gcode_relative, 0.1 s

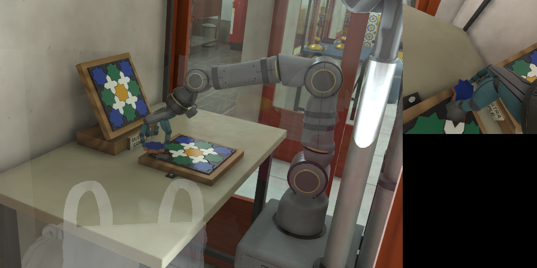R 463 129 61, 1 1 -100, 91 42 1, 30, tips 13 10 104, 12 67 105, 6 37 53. Base. Camera -99 1054 533, 39 -84 -37, -89 -44 8

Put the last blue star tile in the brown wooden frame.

G91 G1 X-1.2 Y-3.2 Z-3.4 A-0.1 B-0.2 C-0.3 S15.1
